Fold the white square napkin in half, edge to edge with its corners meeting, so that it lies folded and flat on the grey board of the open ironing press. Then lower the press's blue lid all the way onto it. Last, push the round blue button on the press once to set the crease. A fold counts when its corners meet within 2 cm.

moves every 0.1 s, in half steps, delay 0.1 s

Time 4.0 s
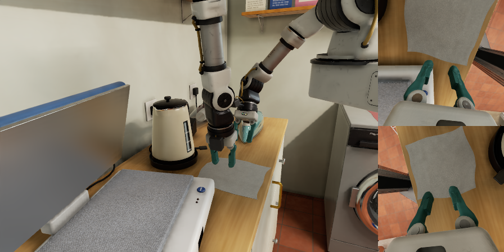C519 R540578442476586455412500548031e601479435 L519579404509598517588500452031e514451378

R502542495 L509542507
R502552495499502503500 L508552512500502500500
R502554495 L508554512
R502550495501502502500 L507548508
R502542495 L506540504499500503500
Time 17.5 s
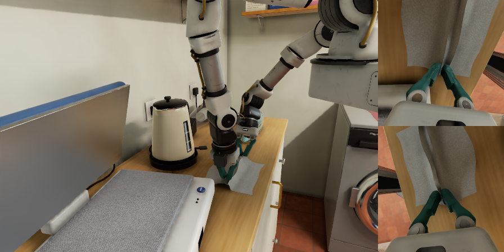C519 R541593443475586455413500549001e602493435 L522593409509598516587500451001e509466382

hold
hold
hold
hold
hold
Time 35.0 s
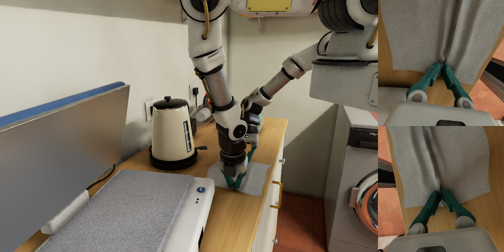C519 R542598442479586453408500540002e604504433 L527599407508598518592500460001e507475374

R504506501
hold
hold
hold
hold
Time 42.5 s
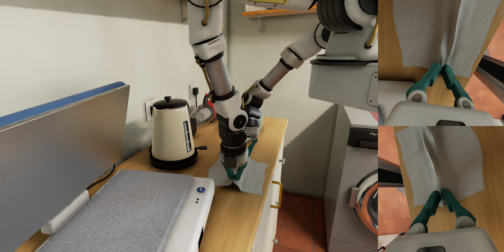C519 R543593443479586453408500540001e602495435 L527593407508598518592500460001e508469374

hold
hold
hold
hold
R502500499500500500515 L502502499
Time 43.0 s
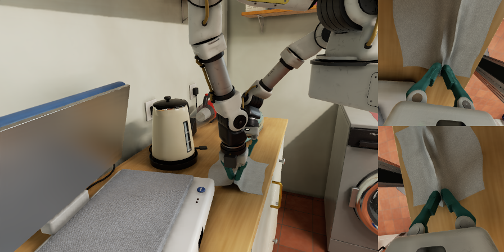C519 R543593443479586453408500540001e602495435 L527593407508598518592500460001e508469374

R502502499500500500531 L502504499
R504502499 L501506497
R506502498500500500534 L501508497
R506502498 L502508499
R506504498 L504508499
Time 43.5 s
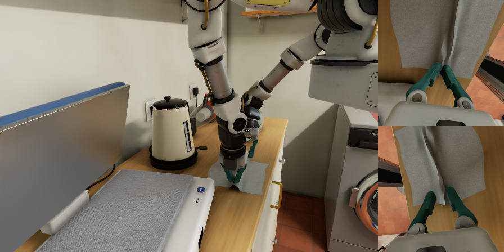C519 R543594443480586453408500540032e602496435 L527595407508598518592500460001e507471374

R503510497 L504508499
R503516497 L502508499
R502520499 L502506499
R502520499500502500506 L501504497
R504512499
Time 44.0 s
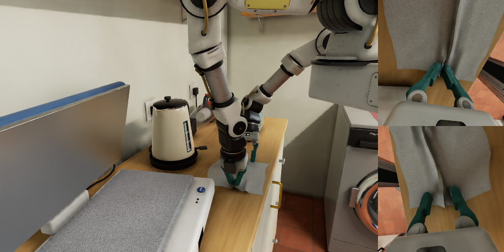C519 R543597442480586453408500540035e603500434 L527597407508598518592500460001e507473374

hold
hold
R503506497502500499506
hold
R505506496500498500507
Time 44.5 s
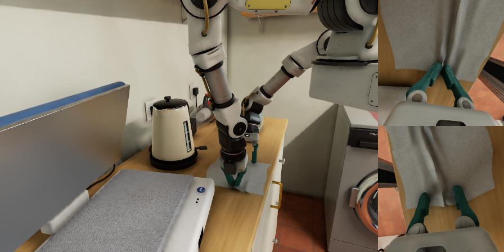C519 R543598443479586453409500541046e603502434 L527598407508598518592500460001e507474374

hold
R505504496500500500506
hold
hold
hold
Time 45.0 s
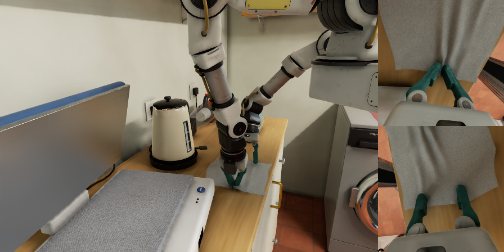C519 R543598443479586453409500540058e603502434 L527598407508598518592500460001e507474374

hold
R504492499
R504480499500500500490
R501470497500500500490
R499468498500500500460
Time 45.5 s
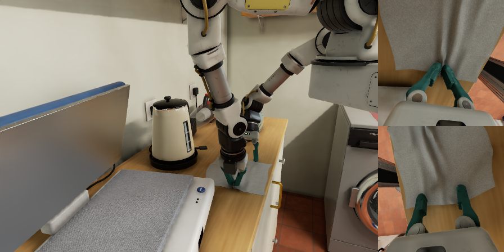C519 R543596443479586453409500541058e603499434 L527598407508598518592500460001e507474374

R500474500500500500460 L504498499
R500482500500500500460
R500488500500500500467
hold
hold
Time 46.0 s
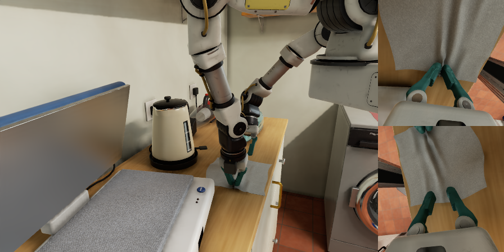C519 R542591443479586453409500541017e602493435 L527598407508598518592500460001e507474374

hold
hold
hold
L502498499
hold
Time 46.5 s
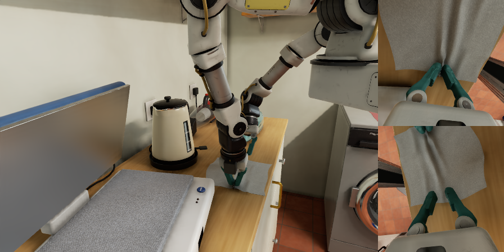C519 R542591443479586453409500541016e601493435 L527598407508598518592500460001e507474374

R502502499
R498512501
R494520502
R496524501
R500526500
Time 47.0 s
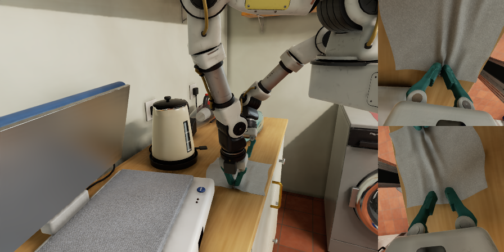C519 R541594443479586453409500541016e602498434 L527598407508598518592500460001e507474374

R502524499
R502518499
hold
R506506498500500500495
hold
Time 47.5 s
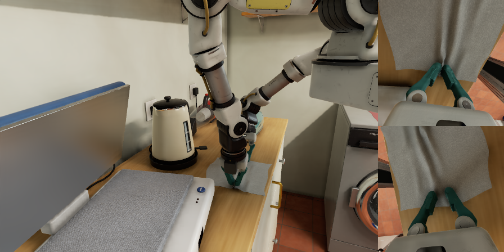C519 R541598444479586453409500541016e605508432 L527598407508598518592500460001e507474374

R504506499500500500494
hold
R505506496
hold
hold
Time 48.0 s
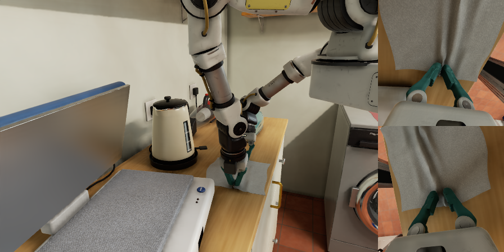C519 R540598444479586453409500540010e606509432 L527598407508598518592500460001e507474374

hold
Re505506502
R505506496502500499497
hold
hold
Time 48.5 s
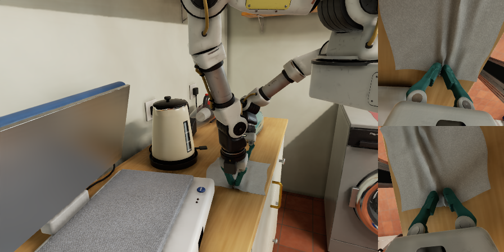C519 R540598444479586453409500541010e606509433 L527598407508598518592500460001e507474374

hold
hold
hold
R507506495500500500505
hold
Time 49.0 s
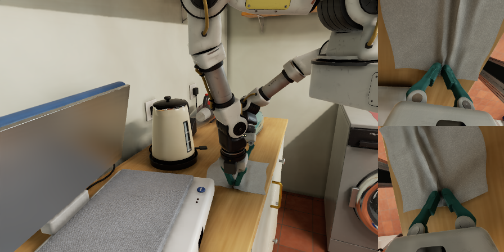C519 R540598444479586453409500541004e606509433 L527598407508598518592500460001e507474374

Re510516503
Re512520504
Re508514504
R505508496500500500497e504510499
Re501510497
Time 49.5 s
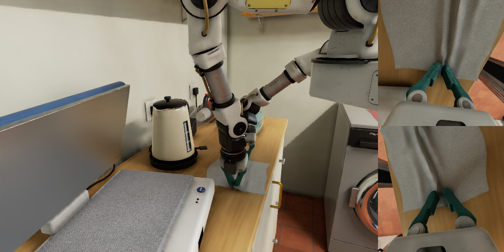C519 R540598444479586453409500541008e607510434 L527598407508598518592500460001e507474374

hold
R507508495499500498504
hold
R505506496
hold
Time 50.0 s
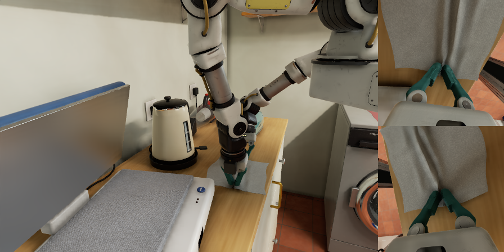C519 R541598444479586453409501541001e608511434 L527598407508598518592500460001e507474374

hold
hold
hold
hold
hold
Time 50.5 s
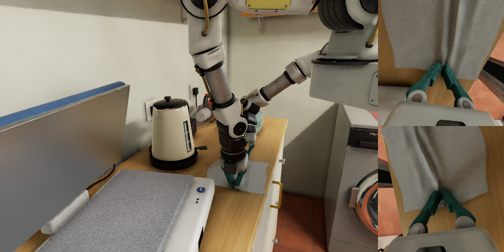C519 R541598444479586453409501541001e608511434 L527598407508598518592500460001e507474374

hold
hold
hold
hold
hold
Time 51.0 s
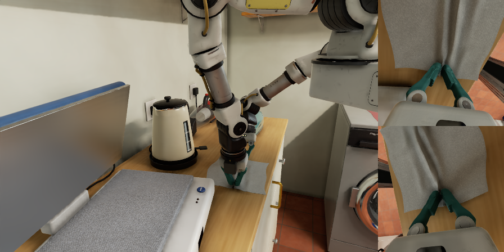C519 R541598444479586453409501541001e608511434 L527598407508598518592500460001e507474374

hold
hold
hold
hold
hold
